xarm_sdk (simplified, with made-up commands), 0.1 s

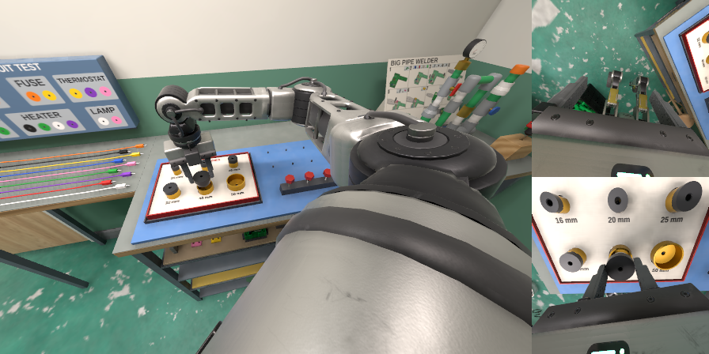R 454 -242 848, 0 0 -100, -49 -87 0, 46. L 361 136 1057, 0 0 -100, 0 -100 0, 110. Base. Head -53 46. Camera 88 -65 1214, 42 -56 -72, -80 -60 0
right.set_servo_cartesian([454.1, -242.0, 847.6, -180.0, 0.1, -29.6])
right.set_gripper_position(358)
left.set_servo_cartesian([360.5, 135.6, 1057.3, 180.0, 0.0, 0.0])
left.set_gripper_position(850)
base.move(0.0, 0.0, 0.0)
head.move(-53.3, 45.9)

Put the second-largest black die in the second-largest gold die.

right.set_servo_cartesian([454.0, -242.2, 846.3, -180.0, 0.1, -29.6])
right.set_gripper_position(280)
left.set_servo_cartesian([360.5, 135.7, 1057.3, 180.0, 0.0, 0.0])
base.move(-0.1, 0.0, 0.0)
head.move(-53.2, 45.8)
